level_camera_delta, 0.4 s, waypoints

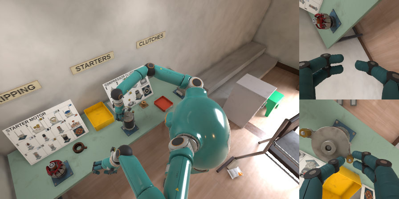R -199 893 655, 0 100 0, -24 0 -97, 15, tips 0 -17 145, 12 14 146, -12 15 146. L -253 845 268, -60 79 -9, 80 60 0, 20, tips 0 19 130, 12 -18 131, -12 -18 131. Base. Camera 1087, 0 73 68, 100 0 0

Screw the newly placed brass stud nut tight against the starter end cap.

R499498501500492500501t500500500i500501500m500501500 L500500500t500500500i500499500m500500500 B500500500
